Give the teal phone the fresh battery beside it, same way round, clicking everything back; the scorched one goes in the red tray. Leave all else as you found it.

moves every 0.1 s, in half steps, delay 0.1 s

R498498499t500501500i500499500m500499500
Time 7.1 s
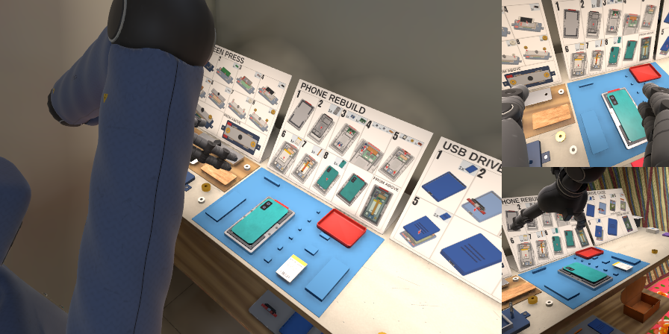C541 R475654455572558538545503411152t500408677i515590678m485590678e474542361

R498498499502502501500t500509500i500491500m500491500e498498499
R499500497503504502500t500512500i500488500m500488500e489494495
R502504494508506505500t500511499i500489499m500489499e479486489
R504506493513512509500t500508499i500490499m500490499e473482483
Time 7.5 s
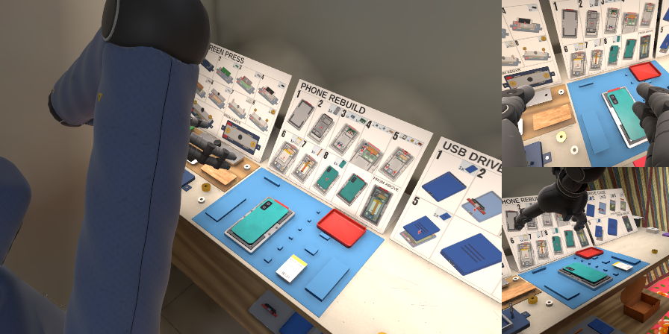C541 R475654455572558538543505410139t500418677i515580679m485580679e473542360

R508508491520518513500t500507500i500489500m500489500e486486484
R511512490524522518500t500506500i500488500m500488500e487486480
R513514487528526523500t500506500i500488500m500488500e483480475
R514514485529530526500t500507500i500488500m500488500e509488479
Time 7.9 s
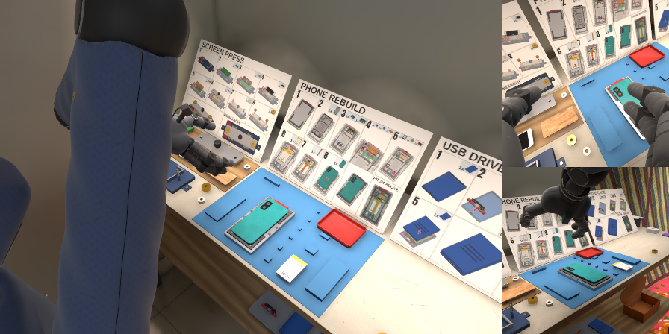C541 R478658453571561537525528407114t500428677i515565678m485565678e466537355

R515516484529532528500t500508500i500488500m500488500e544502490
R519518486528532530500t500508500i500488500m500488500e561508494
R519518486528534530500t500509500i500488500m500488500
R515516484527536529500t500509500i500488500m500488500
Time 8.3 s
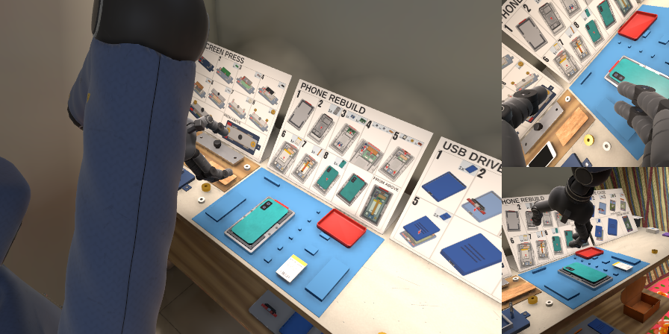C541 R481661450566567535497548413094t500436677i515552678m485552678e473537353

R514516485525536531500t500510500i500490500m500490500e563514491
R516516486524536530500t500510500i500495500m500495500e539500480
R516518486521538530500t500510500i500496500m500496500e531498477
R514516485520540532500t500511500e551508483
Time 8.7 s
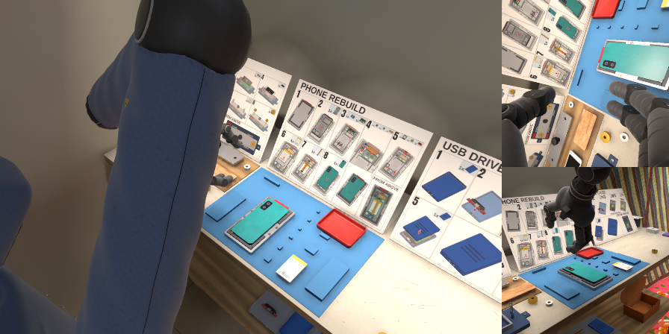C541 R485667446558576530458560432070t500449677i515542678m485542678e486538349

R518516488520540532500t500503500i500496500m500496500e571518486
R519518486518540531500t500515498i500487498m500487498
R517518485517542530500t500503500i500498500m500498500
R516516486514544530500t500514498i500493499m500493499
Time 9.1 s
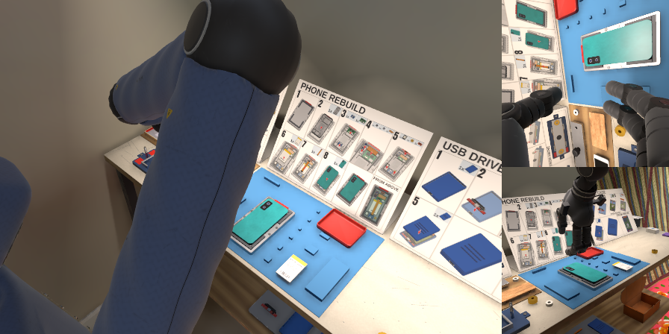C541 R489671444549583526430555456052t500460676i515534677m485534677e497541346

R515516488512544529500t500497501i500507501m500507501
R515516488512546529500e568532487
R518516488509548530500t500494501e566534486
R518516488507548530500e569538485
